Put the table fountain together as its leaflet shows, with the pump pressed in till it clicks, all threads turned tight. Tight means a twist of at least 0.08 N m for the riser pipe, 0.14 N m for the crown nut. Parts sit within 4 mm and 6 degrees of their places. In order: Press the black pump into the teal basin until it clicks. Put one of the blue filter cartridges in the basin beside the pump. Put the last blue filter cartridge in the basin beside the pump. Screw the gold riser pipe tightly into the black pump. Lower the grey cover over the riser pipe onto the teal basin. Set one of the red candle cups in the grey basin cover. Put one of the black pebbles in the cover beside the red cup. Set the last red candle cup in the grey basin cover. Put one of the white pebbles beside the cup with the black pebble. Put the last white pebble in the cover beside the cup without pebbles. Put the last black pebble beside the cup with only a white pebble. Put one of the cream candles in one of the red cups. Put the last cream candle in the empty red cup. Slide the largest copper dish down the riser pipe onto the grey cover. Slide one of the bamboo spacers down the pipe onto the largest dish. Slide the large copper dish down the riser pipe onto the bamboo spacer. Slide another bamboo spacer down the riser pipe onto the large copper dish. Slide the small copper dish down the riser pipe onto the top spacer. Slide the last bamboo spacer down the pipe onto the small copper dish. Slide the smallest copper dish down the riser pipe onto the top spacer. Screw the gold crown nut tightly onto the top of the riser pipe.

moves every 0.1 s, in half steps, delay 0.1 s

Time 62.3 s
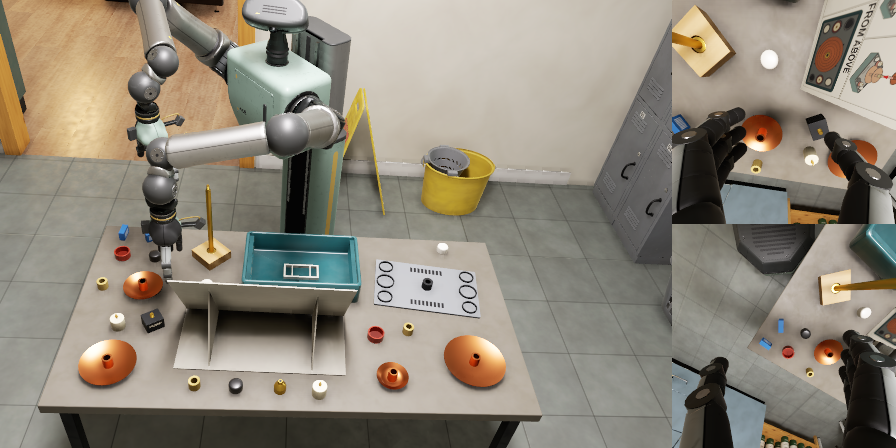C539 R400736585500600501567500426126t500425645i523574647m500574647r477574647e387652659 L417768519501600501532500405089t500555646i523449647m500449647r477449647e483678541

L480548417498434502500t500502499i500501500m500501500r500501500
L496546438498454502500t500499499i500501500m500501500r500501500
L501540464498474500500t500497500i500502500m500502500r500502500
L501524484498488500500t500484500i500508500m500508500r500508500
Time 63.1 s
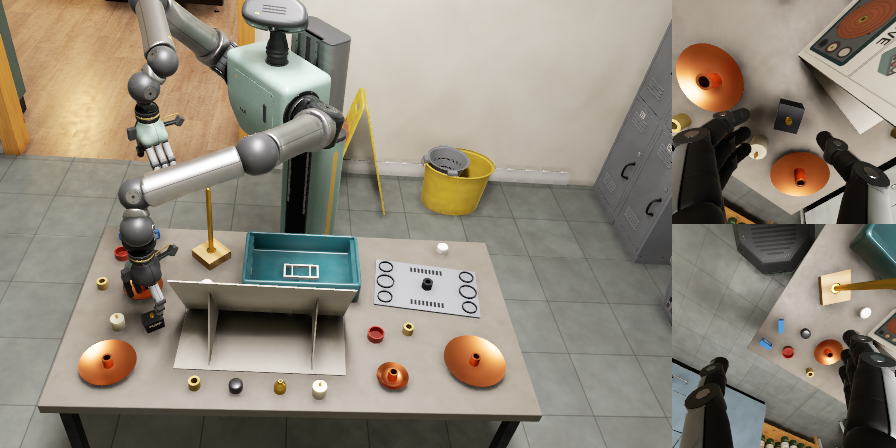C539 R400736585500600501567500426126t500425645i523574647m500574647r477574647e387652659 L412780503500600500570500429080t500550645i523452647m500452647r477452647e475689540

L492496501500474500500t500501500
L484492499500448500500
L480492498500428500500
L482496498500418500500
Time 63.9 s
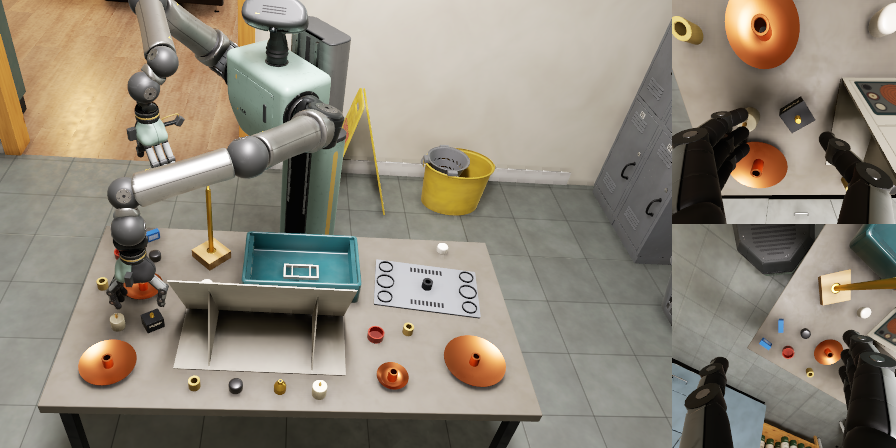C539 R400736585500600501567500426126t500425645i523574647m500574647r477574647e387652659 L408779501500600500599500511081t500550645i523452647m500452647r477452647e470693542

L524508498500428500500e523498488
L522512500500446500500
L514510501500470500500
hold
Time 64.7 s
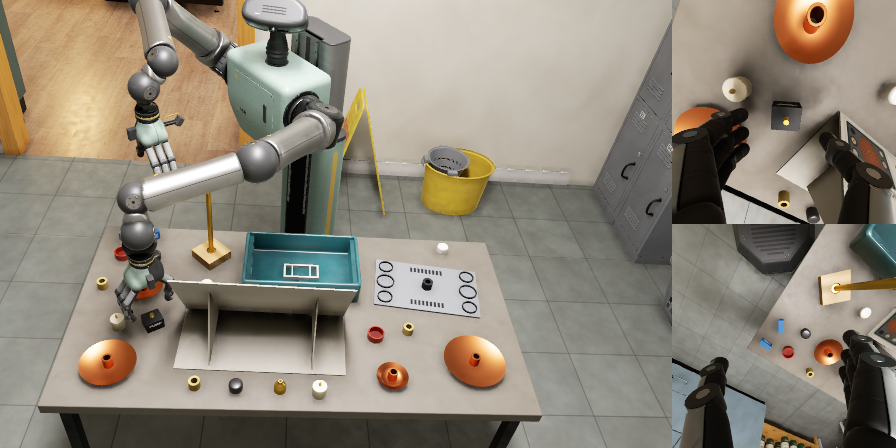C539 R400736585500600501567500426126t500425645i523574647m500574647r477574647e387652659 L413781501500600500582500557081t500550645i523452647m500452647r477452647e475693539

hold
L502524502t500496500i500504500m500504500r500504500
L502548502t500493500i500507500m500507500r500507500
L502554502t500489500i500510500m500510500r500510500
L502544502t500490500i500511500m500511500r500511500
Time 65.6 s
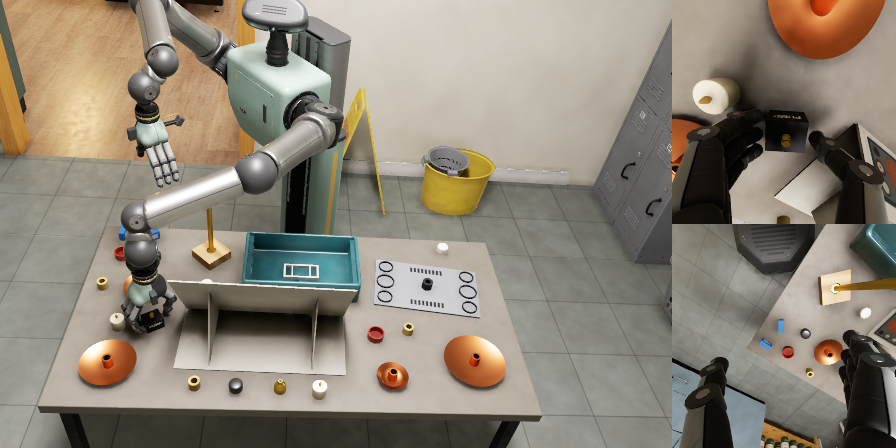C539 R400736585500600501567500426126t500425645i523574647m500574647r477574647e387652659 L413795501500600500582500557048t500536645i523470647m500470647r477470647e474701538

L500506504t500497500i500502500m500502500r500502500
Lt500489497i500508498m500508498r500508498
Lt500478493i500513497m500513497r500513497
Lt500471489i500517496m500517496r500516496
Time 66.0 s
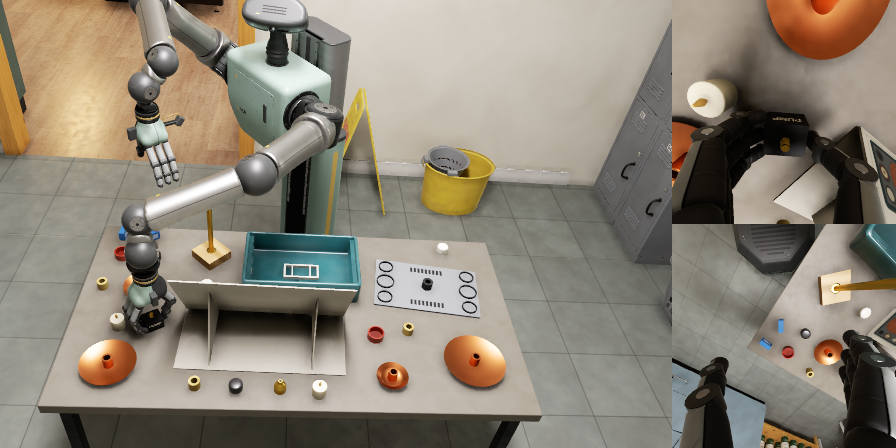C539 R400736585500600501567500426126t500425645i523574647m500574647r477574647e387652659 L413796501500600500582500557041t500531644i523473646m500472646r477475646e474701537

Li500516496m500516496r500513497
Li500517495m500518495r500512497
Lt500476492i500518495r500504499
Lt500482494i500515496m500516496r500500501
R498502504t500501500i500499500m500499500r500499500 L500498502t500487497i500512497m500513497r500496501
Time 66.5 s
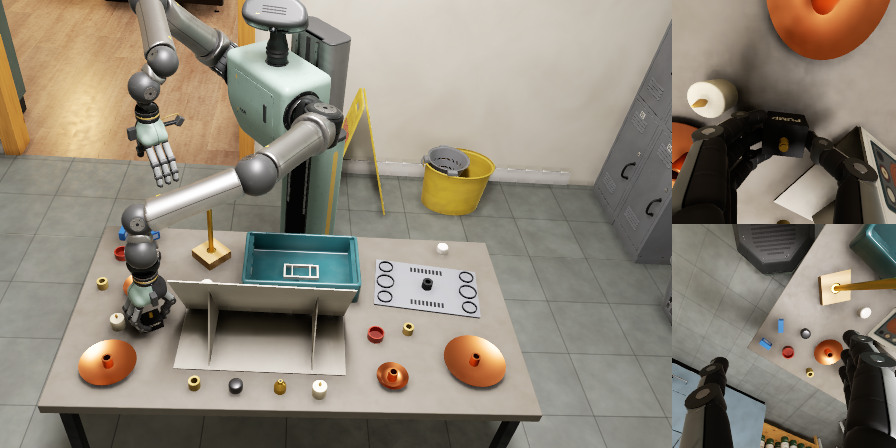C539 R400736585500600501567500426126t500425645i523574647m500574647r477574647e387652659 L413796501500600500582500557040t500529644i523472646m500472647r477481645e474701537

R483506516t500505500i500495500m500495500r500495500 L498482504t500488498i500511498m500512498
R465512531t500508500i500492500m500492500r500492500 L497462510t500488498
R441524554t500510500i500490500m500490500r500490500 L488442527i500510498
R418536572t500510500i500490500m500490500r500490500 L484426542t500488497e501450510
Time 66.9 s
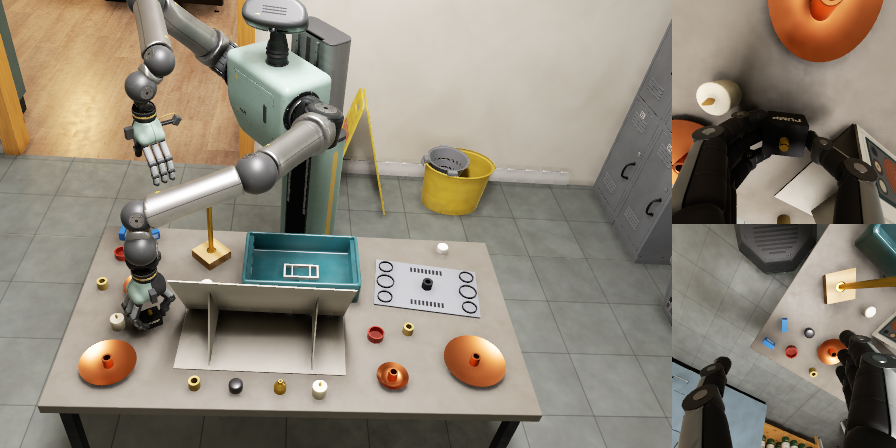C539 R394738589500600501567500426118t500431646i523567647m500567647r477567647e380653665 L413791502500600500582500557041t500530645i523472647m500472647r477480645e475697538

R409542581t500508500i500490500m500490500r500490500 L490404547t500487496i500511497m500512497e507426515
R409544583t500507499i500489499m500489499r500489499 L502386548r500498501e518408520
R409546581t500506499i500489499m500489499r500489499 L515378551e527398528
R409546581t500506500i500490500m500490500r500490500 L521378554e531404531
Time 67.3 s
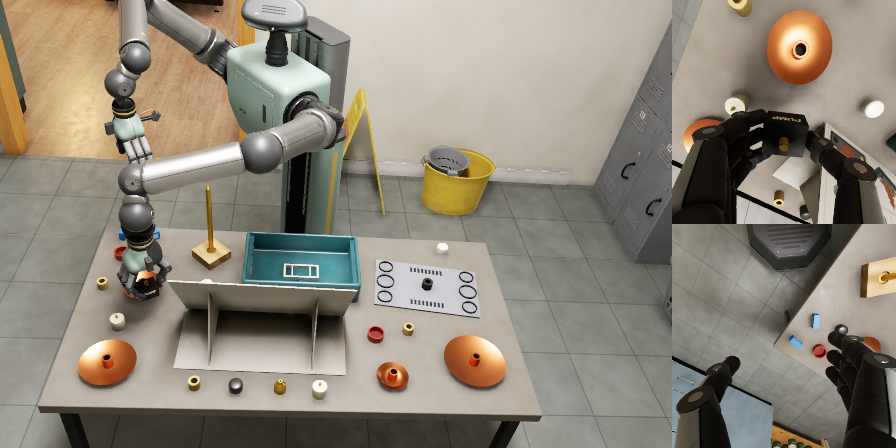C539 R375747606501600500567500426095t500441645i523554647m500554647r477554647e368658681 L411769512500600500582500557041t500530644i523472647m500471647r477480646e479679542

R407546581t500507499i500496500m500496500r500496500 L526384566500500498500t500488497e537410535
R407544581t500508499i500497500m500497500r500497500 L531396577e542412538
R409544581t500501500i500498500m500498500r500498500 L534410581r500497500e544426536
R409546581t500510501i500492500m500492500r500492500 L531422579e542434538
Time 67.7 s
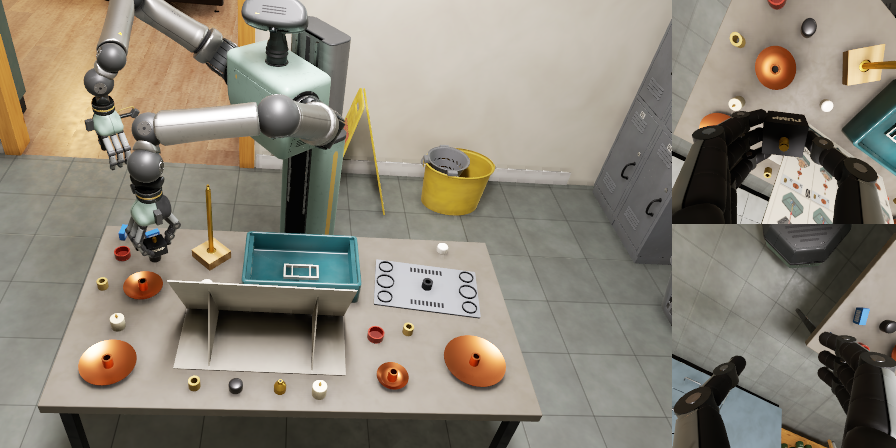C539 R355757623501600501567500426081t500448645i523547646m500547646r477547646e360664697 L416745526500600499582501557041t500530644i523472647m500472647r477480646e489660549

R409546577t500501500i500499500m500499500r500499500e473542559 L524448568e529454531
R407544579t500504500i500501500m500501500r500501500e473546559 L515472553e518474518
R405546581e479542554 L507490530
R409544577e482542548
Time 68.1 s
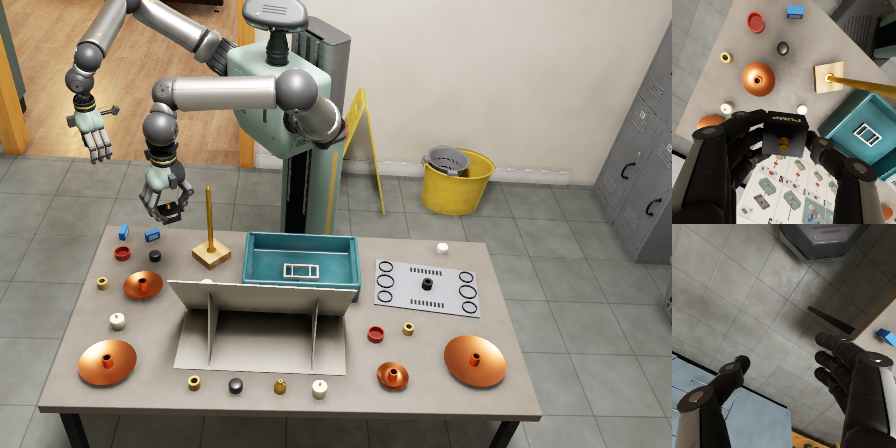C539 R335766640501600500567500426076t500451645i523545646m500545646r477545646e354673709 L420735539500600500582500557041t500530644i523472647m500472647r477480645e495653554

R414542574e484546542
R424538567 Lt500487497m500513497r500498501
R442530551
R461524536 Li500512497
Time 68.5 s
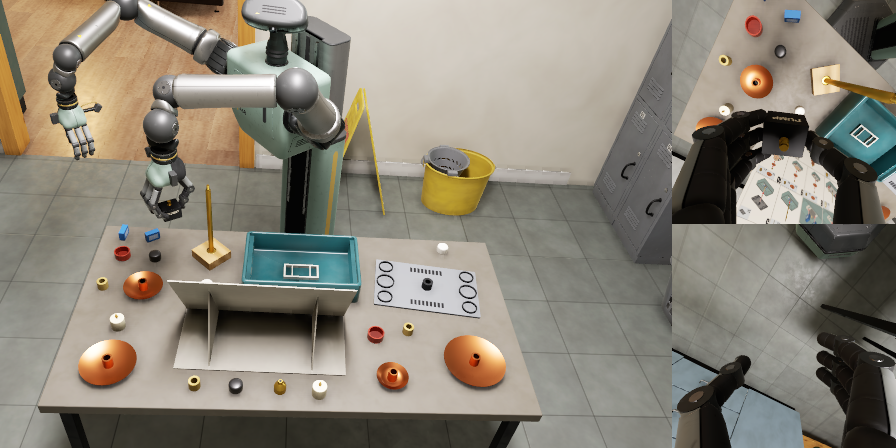C539 R317775656501600501567500426076t500452645i523546646m500546646r477546646e352681716 L420735540500600500582500557041t500530644i523472647m500472647r477480645e494653554

R482512518
R494504505
hold
Lt500488497i500511497m500512497r500497501
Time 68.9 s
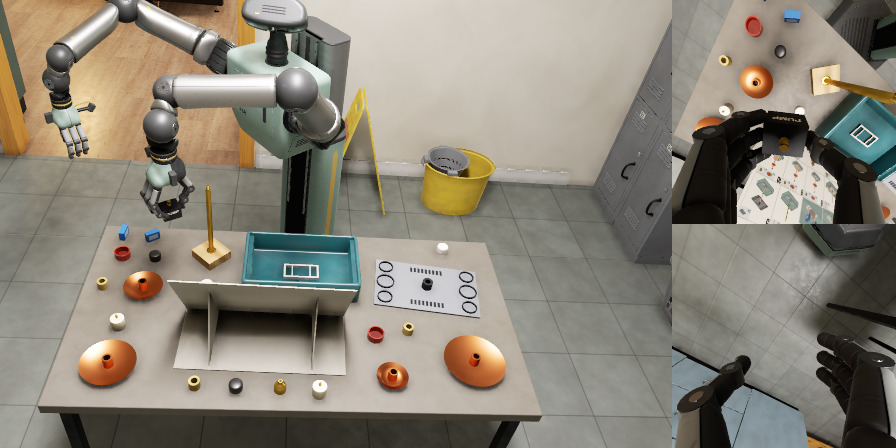C539 R313777659501600501567500426076t500452645i523546646m500546646r477546646e351682717 L420735539500600500582500557041t500530644i523472647m500472647r477480646e494653554

Lr500496501
Lt500489497
R504500500
L504500502
R504500502
hold
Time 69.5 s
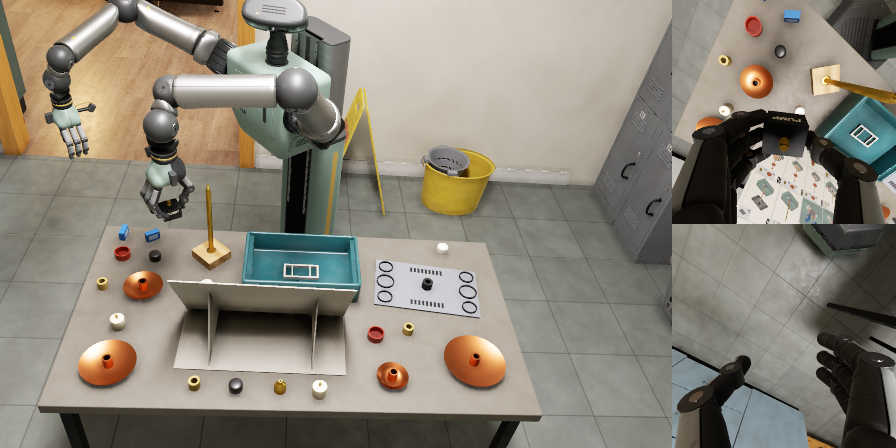C539 R313777659501600501567500426076t500452645i523546646m500546646r477546646e351682717 L420735540500600500582500557041t500530644i523473647m500472647r477480646e495653554

L502500500
hold
B499502503
B496506513
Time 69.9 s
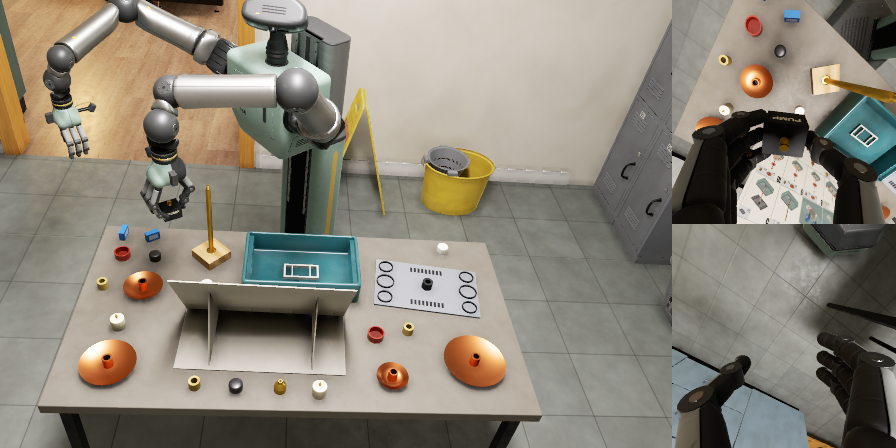C539 R314778658501600501568500426076t500452645i523546646m500546646r477546646e352682717 L422735539500600500582500558041t500530644i523473647m500472647r477480646e495653554

B491513527
B486520541
R508496498500500502500 B482525552
B479530562
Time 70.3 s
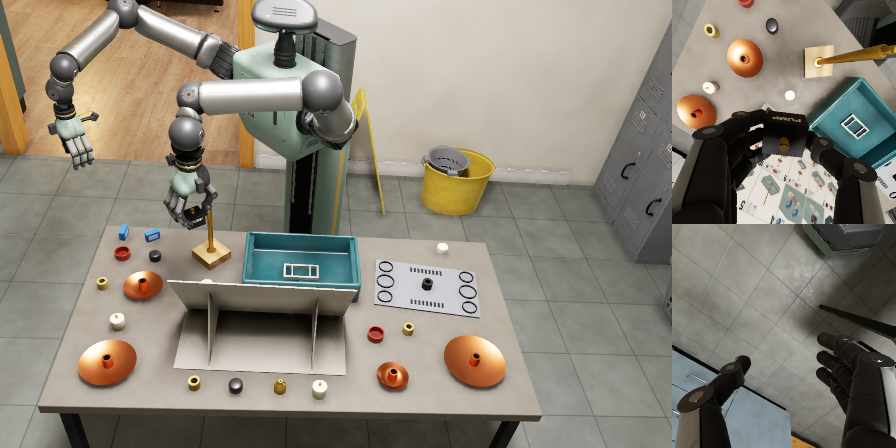C539 R326777637500600501576500434076t500452645i523546646m500546646r477546646e357682699 L446735531500600500575500566041t500530644i523473647m500472647r477480646e518653554

B478532568
B476533572
B475534574
B476533571
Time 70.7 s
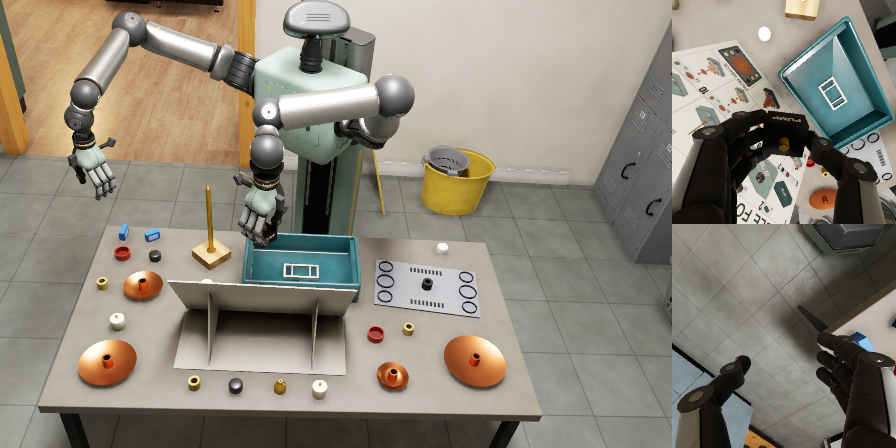C539 R354777601500600501588500452076t500452645i523546646m500546646r477546646e371682669 L494735523500600500559500581041t500530644i523473647m500472647r477480646e559653560

B478531567
B481527558
B485522547
B489515533
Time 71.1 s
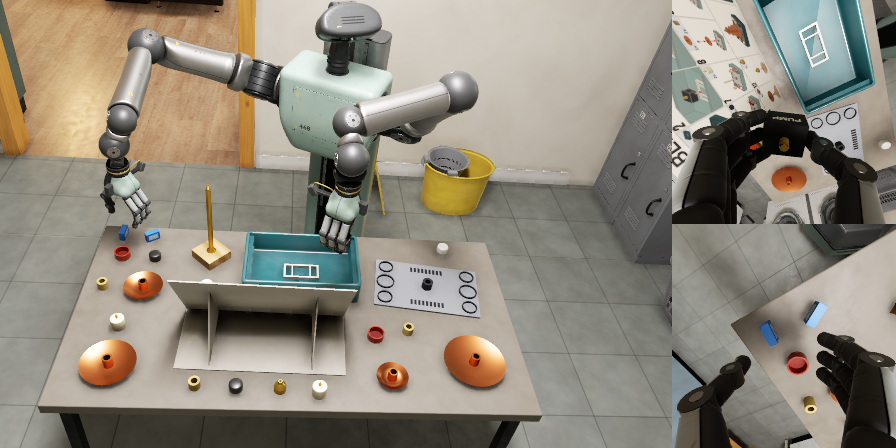C539 R383777576499600501595501468076t500452645i523546646m500546646r477546646e387682646 L535735524500600500544500590041t500530644i523473647m500472647r477480646e592653572

B494509520
hold
hold
hold
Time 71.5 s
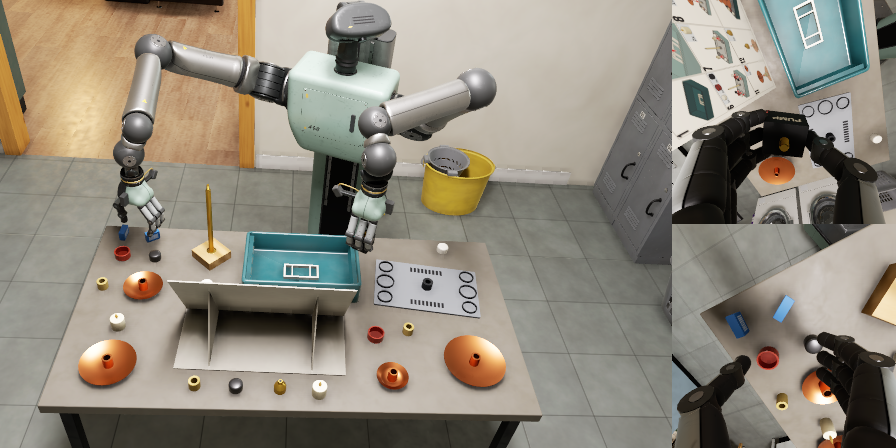C539 R388777572500600501596501471076t500452645i523546646m500546646r477546646e391682642 L542735525500600500541500591041t500530644i523473647m500472647r477480646e598653575

Lt500488497m500513496
hold
hold
hold
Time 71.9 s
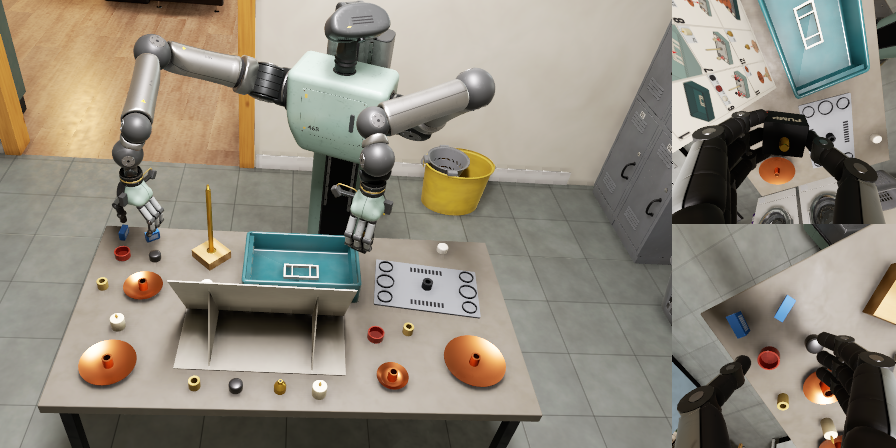C539 R388777572500600501596500471076t500452645i523546646m500546646r477546646e391682642 L542735525500600500541500591041t500530644i523473647m500472647r477480646e598653575

R489498508500472500500e492512507 L490510511500506500500
R479494516500444500500 L478524523500514500500
R473498523500426500500 L459550538500528500500
R474500521500414500500 L444570551500542500500
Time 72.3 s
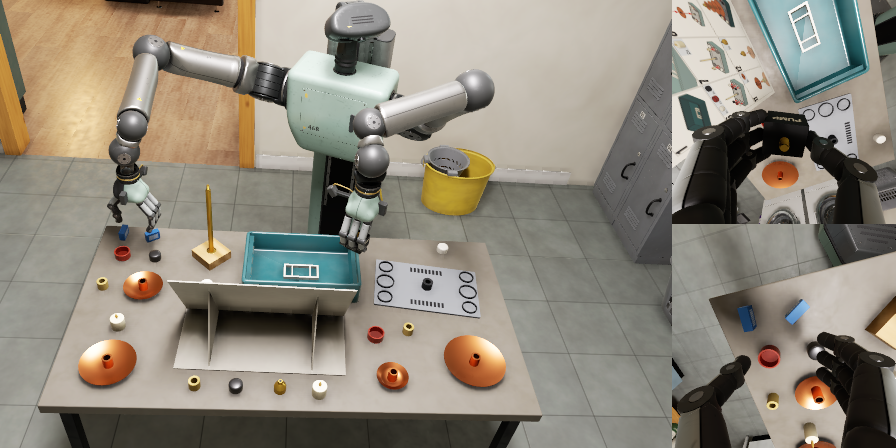C539 R384777575500600501599500514076t500452645i523546646m500546646r477546646e389683645 L535742531500600500554500584041t500530644i523473647m500472647r477480646e597655573

R474502521500410500500e491508518 L438580555500554500500
R473500518499408502500 L435584557500560500500
R475502519499408502500 L435584557500562500500e449520477
R476502517499408502500e493508514 L434586559499564502500e442520478
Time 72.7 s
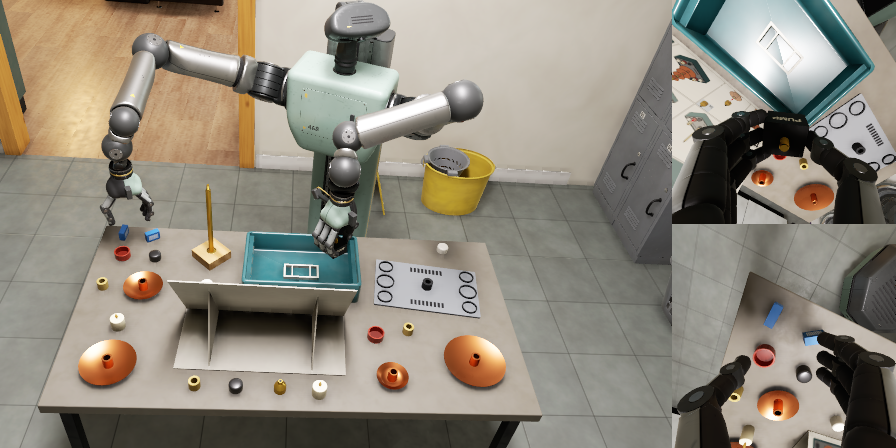C539 R378777579500600500568500573076t500452645i523546646m500546646r477546646e388684649 L520760543501600500585499552041t500530644i523473647m500472647r477480646e588659568

R474502521500410500500 L436584556499560502500e437524479
R474504521500410500500e492510516 L436584556502558501500e428530479
R479514516499424502500e492516512 L445580549502548501500e434534481
R485522513499442502500e493516505 L459574540499536502500e443534484
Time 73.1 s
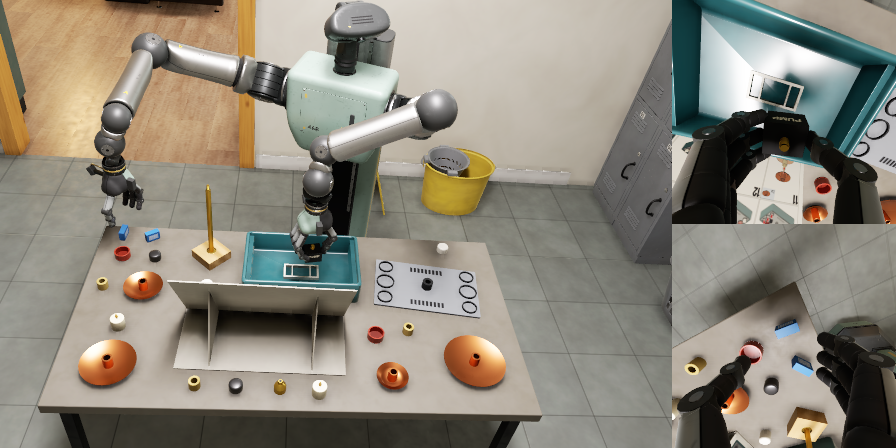C539 R373778582500600500519500598076t500452645i523546646m500546646r477546646e386687652 L508776553501600500598499518041t500530644i523473647m500472647r477480646e573666564

R494516508500468500500 L478562523499520502500e465532485
L494548508499510502500e482528487
L502528501e495516493
R502498501
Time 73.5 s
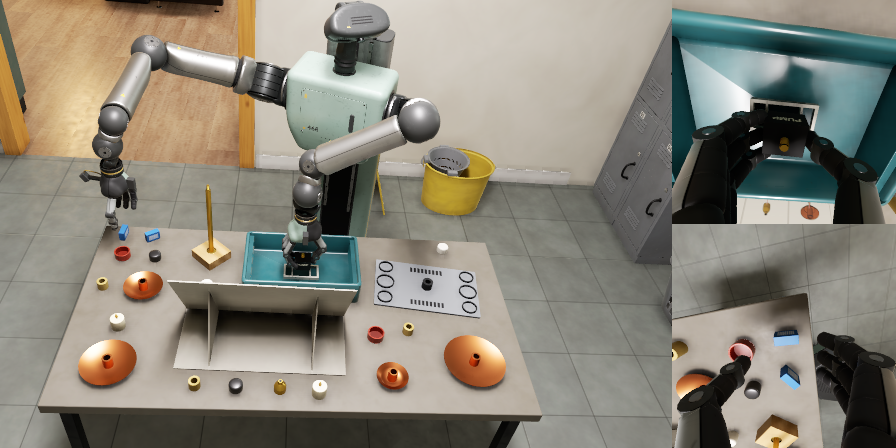C539 R372780583500600500505500600076t500452645i523546646m500546646r477546646e386688653 L505787555500600500600500508041t500530644i523473647m500472647r477480646e567671561

hold
hold
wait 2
L503500499
hold
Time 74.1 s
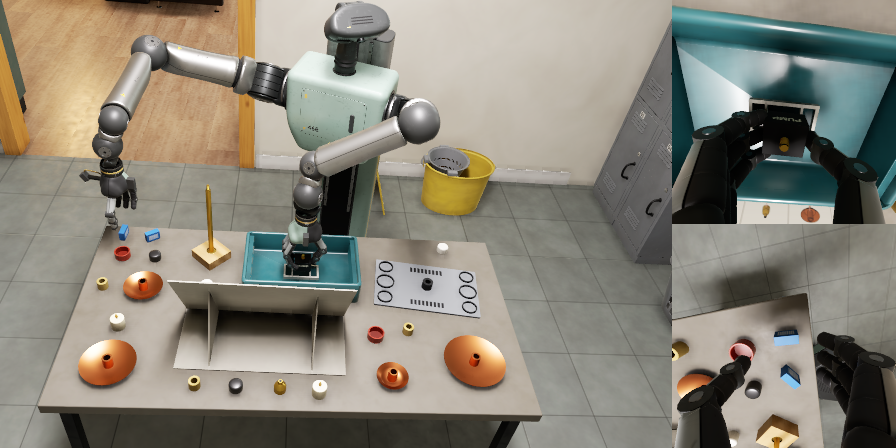C539 R372780583500600500505500600076t500452645i523546646m500546646r477546646e386688653 L505787555500600500600500508041t500530644i523473647m500472647r477480646e568671561

hold
Lt500487497i500512496m500514496
hold
hold
L499506502i500512497
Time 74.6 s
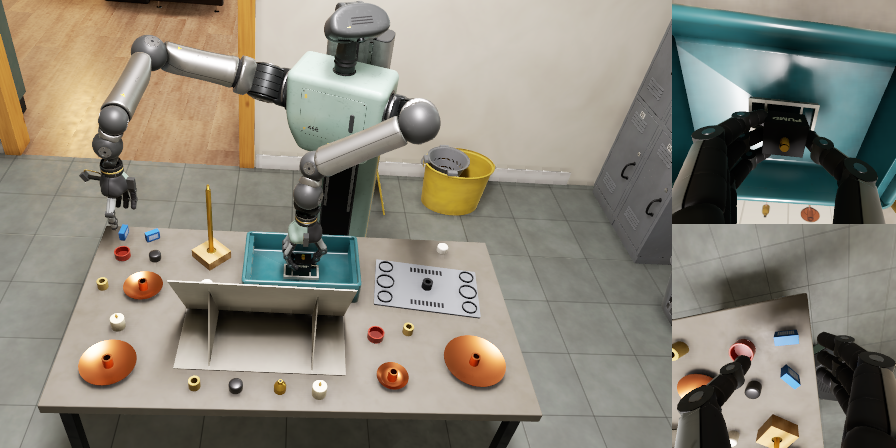C539 R372780583500600500505500600076t500452645i523546646m500546646r477546646e386688653 L505787555500600500600500508041t500530645i523473646m500472646r477480646e568671561

L496512503t500486496
L498520504
L501524503
L502522501
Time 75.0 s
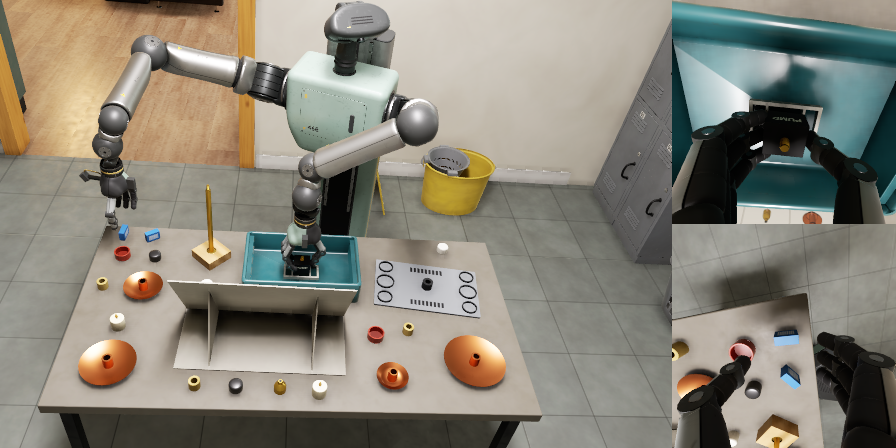C539 R372780583500600500505500600076t500452645i523546646m500546646r477546646e386688653 L505790556500600500600500508041t500530645i523473646m500472646r477480646e566674560

L502516501
L502510501
L502508501
hold
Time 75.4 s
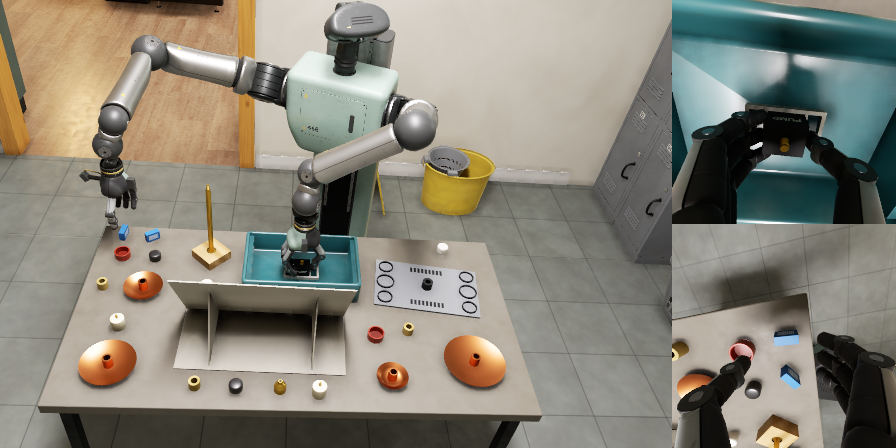C539 R372780583500600500505500600076t500452645i523546646m500546646r477546646e386688653 L505793556500600500600500508041t500530644i523473646m500472646r477479646e565675559

hold
L502506501t500485496m500514496
L502510501
L502514501
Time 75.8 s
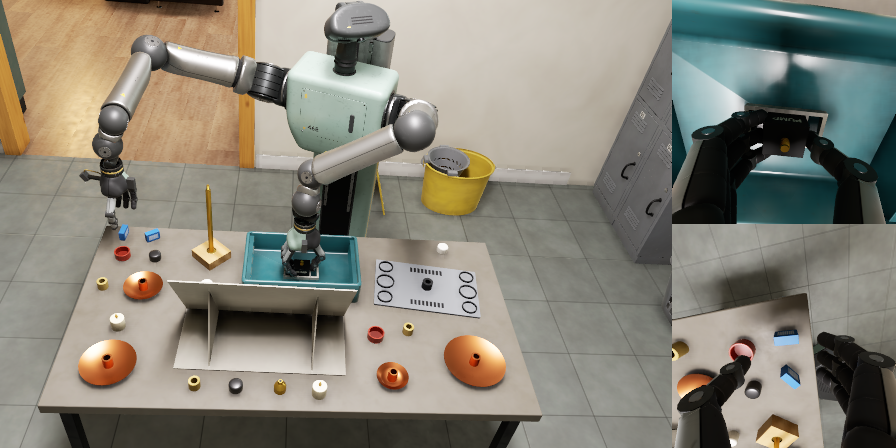C539 R372780583500600500505500600076t500452645i523546646m500546646r477546646e386688653 L505793556500600500600500508040t500530644i523473646m500472646r477479646e565676559

L502518501
L502520501
L502522501t500482495i500511498m500512498r500505498
Lt500481495r500506498
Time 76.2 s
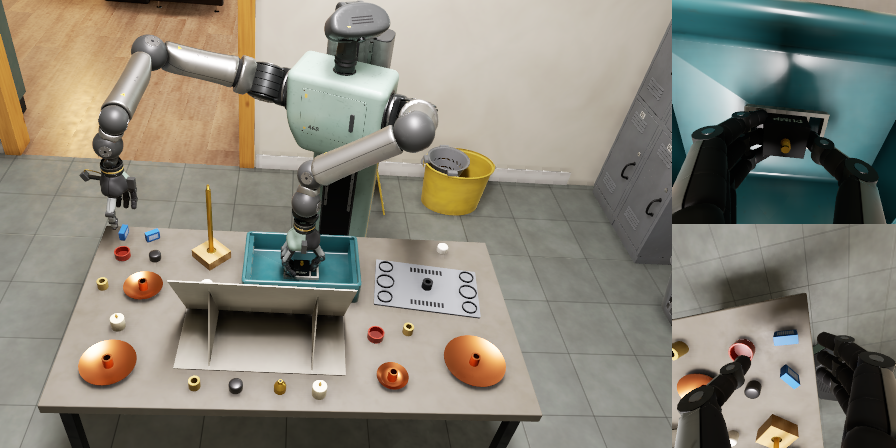C539 R372780583500600500505500600076t500452645i523546646m500546646r477546646e386688653 L505794556500600499600500508040t500531644i523474646m500473646r477479646e565676559

Lt500479494i500512498m500513498r500506498
L504512502
L504506502
L502502501
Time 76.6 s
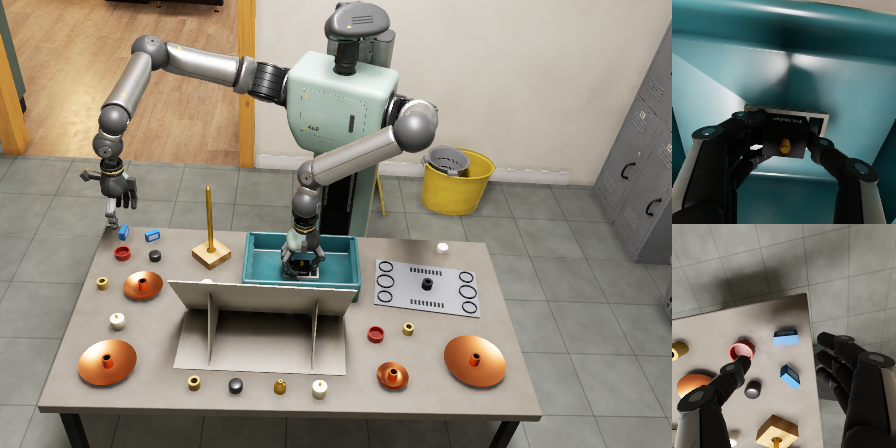C539 R372780583500600500505500600076t500452645i523546646m500546646r477546646e386688653 L505794556500600500600500508040t500530644i523473646m500472646r477482645e565676559

L502498501t500481494r500503499
hold
Lt500483495i500512497m500513497r500502499
hold
Lt500484496r500501500
R502506501t500501500i500498500m500498500r500498500 L502500501500500500500t500488497i500509498m500509498
R503526504t500505500i500495500m500495500r500495500e494520499 Lt500496499i500503499m500503499
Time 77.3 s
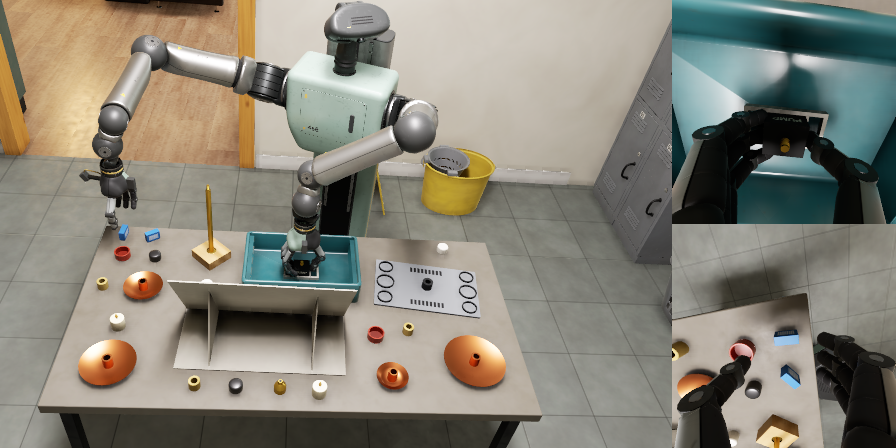C539 R372780583500600500505500600076t500452645i523546646m500546646r477546646e386688653 L505794556500600500600500508041t500530644i523473646m500472647r477482645e566676559

R501546507500498500500t500508500i500491500m500491500r500491500e491532500 L502498501t500500499i500499500m500499500r500500499
R500552509500496500500t500511500i500489500m500489500r500489500e492532498 Lt500501500r500499500
R501546507t500511500i500488500m500488500r500488500e494526499 L502494501i500499500
R502536505t500511500i500488500m500488500r500488500e495522502 L502484501t500501500m500499500r500498500
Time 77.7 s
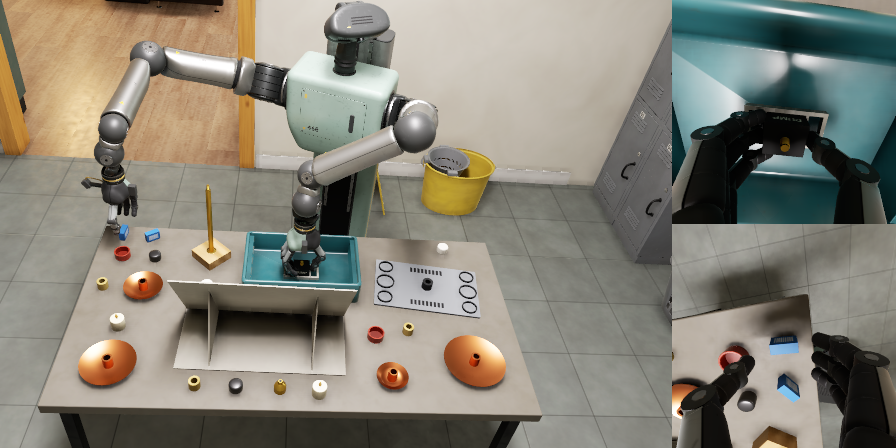C539 R372789584500600500504500600059t500460645i523536646m500536646r477536646e384694653 L505793555500600500600500508044t500532644i523471647m500470647r477481645e566676559

R502530505t500512500i500495500m500495500r500495500e496520498 L504470502t500502500i500497500m500497500r500496500
R502520501t500505500i500495500m500495500r500495500e497514496 L504452502t500507500i500493500m500493500r500488501e512466517
R502512501t500506500i500496500m500496500r500496500 L512442497t500510501i500490500m500491500r500480501e522458519
R502506501t500503499i500498500m500498500r500498500 L542448482
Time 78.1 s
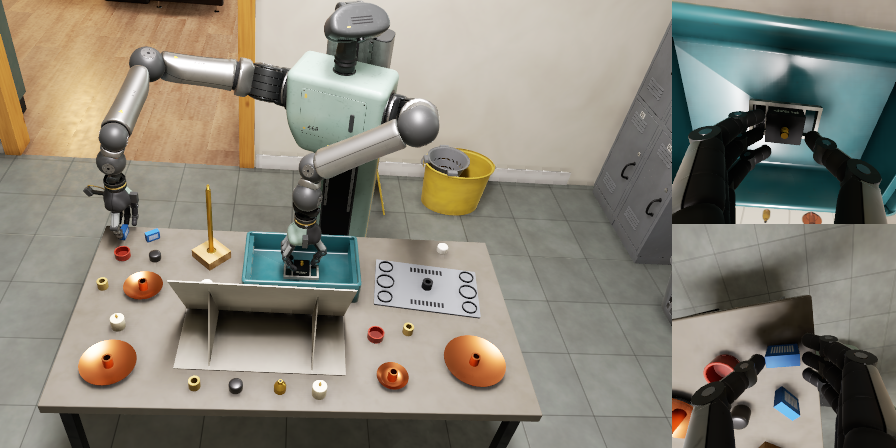C539 R372795585500600500504500600040t500470645i523528647m500528647r477528647e383697653 L505785555500600500600500508052t500536644i523467647m500466647r477474646e569669562

Rt500509497i500496499m500496499r500496499 L572460466t500505501r500490501
Rt500514495i500494498m500493498r500494498 L596476453t500501500e594498499
Rt500514496i500493498m500491498r500493498 L606484447e608522492
Rm500488497 L610490447i500499500e609534495
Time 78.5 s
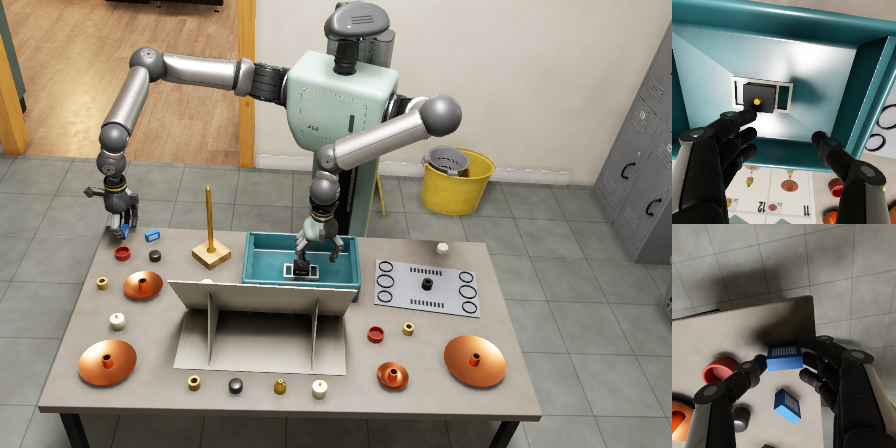C539 R372795585500600500504500600035t500475644i523522645m500528647r477522645e383697653 L521777547500600500600500508063t500542645i523461647m500461647r477460647e589668562

Rt500508498i500497500r500497500 L610492447e604538501
Rt500505499i500499500m500490498r500500501 L608492446
Rt500503500i500502501m500491499r500502501 L611492445
Rt500501500i500503501m500492499r500503501 L610492447
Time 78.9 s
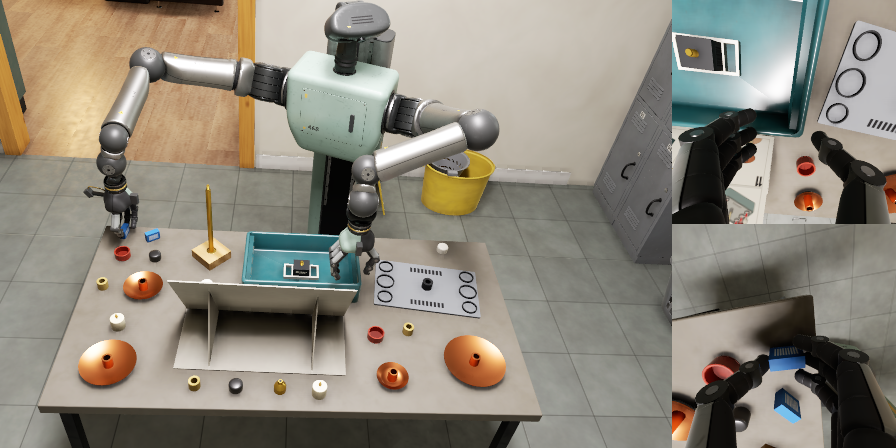C539 R372795585500600500504500600036t500476644i523519645m500529647r477520645e383697653 L548774534500600500600500508063t500541645i523460647m500461647r477460647e610674565

Rt500501500i500504501m500493499r500503501 L607492447
Rt500501500m500494499r500503501 L599492450e548504525
Rt500500501m500495499 L588494456e536500522
Ri500502501 L567496468
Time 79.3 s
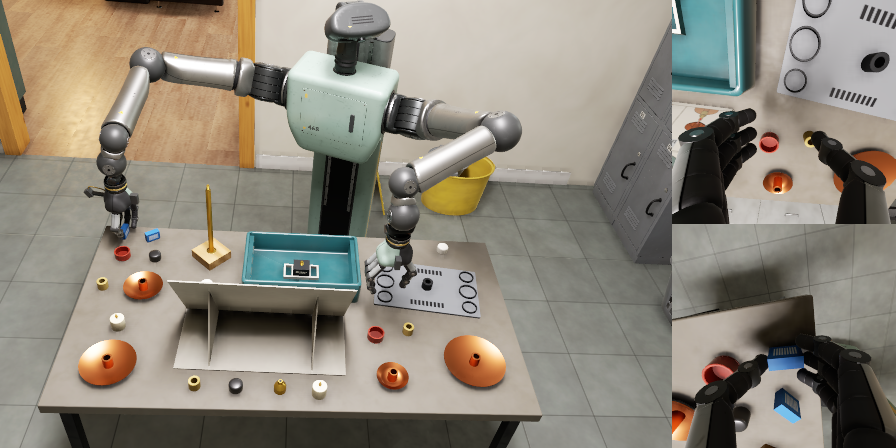C539 R372795585500600500504500600037t500474645i523522646m500528647r477522646e383697653 L568773524500600500600500508063t500541645i523460647m500461647r477460647e622676570

Rm500496499r500501500 L546500478
Rt500501499r500501500 L526502488
Rt500501499
Rr500501500
